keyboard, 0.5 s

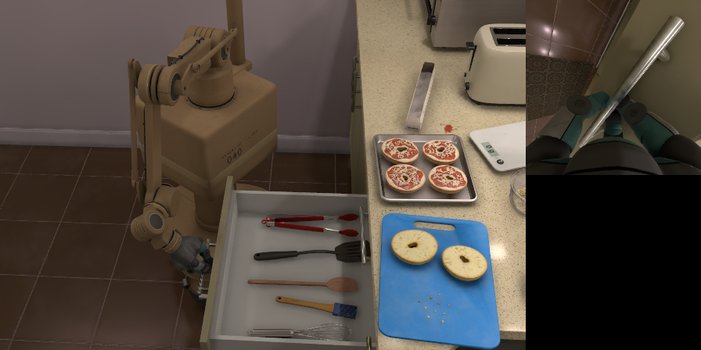R -198 1449 1196, 67 74 -5, 74 -67 -5, 6, tips 0 -17 119, 10 6 120, -9 5 120. Camera 2094, -2 68 74, 100 3 0

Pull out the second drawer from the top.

> a32 f1 w2 z47 thumb 0 -13 0 index 21 12 -5 middle -22 12 -5
